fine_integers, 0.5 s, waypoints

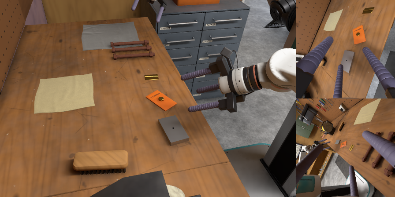R 599 -413 195, 44 84 -32, 87 -49 -9, 116. L 575 63 122, 67 -49 -55, -74 -53 -42, 90. Camera 836 569 569, -19 -74 -65, -97 22 2
59887,-41269,19476,-18733,-10163,-12733,11600,57491,6264,12204,22812,-14903,14578,8988

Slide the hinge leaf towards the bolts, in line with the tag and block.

59870,-41187,19547,-18746,-10176,-12744,11600,56161,13828,13995,22845,-14940,14535,8988
